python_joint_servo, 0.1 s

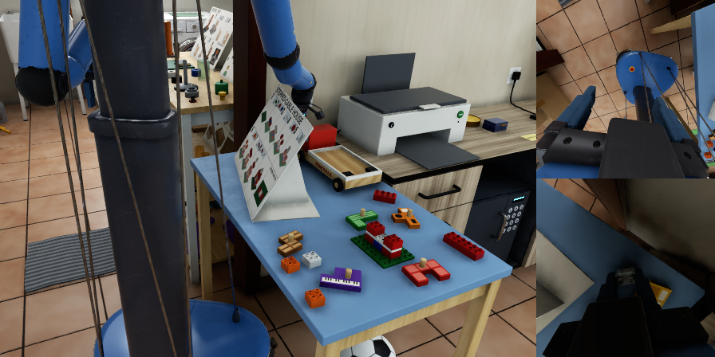R joints 14 28 40 11 -69 -93, 564 -296 40, 5 17 -98, 96 -26 0, 31. L joints 2 -33 145 0 -112 -2, 223 221 247, 0 0 -100, 0 -100 0, 94. Torso joints 787. Base. Camera -932 -346 631, 89 8 -45, 10 -99 3
right.servo_j([0.244, 0.497, 0.704, 0.188, -1.203, -1.616])
right.gripper.move(0.031)
left.servo_j([0.042, -0.572, 2.528, 0.000, -1.957, -0.042])
left.gripper.move(0.094)
torso.move(0.787)
base.move(0.000, 0.000, 0.000)

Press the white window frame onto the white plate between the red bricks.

right.servo_j([0.244, 0.499, 0.699, 0.188, -1.200, -1.617])
right.gripper.move(0.000)
